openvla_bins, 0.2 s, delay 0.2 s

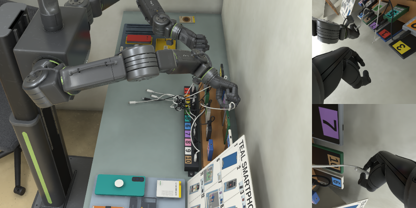R 251 16 1250, 13 96 -24, 99 -12 3, 0, tips 15 31 90, 16 45 92, 6 38 53, -9 37 47, -19 35 43. L 204 -230 1425, 98 1 19, -13 -70 70, 6, tips 14 -26 90, 15 -53 92, 5 -37 62, -9 -34 55, -18 -32 50. Base. Camera 1109, 0 -71 -71

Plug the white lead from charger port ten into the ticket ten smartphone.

128 133 134 128 132 131 0 128 128 128 128 128 128 128 128 128 128 128 128 128 128 128 128 128 128 128 128 128 19 128 128 128 128 128 128 128 128 128 128 128 128 128 128 128 128 128 128
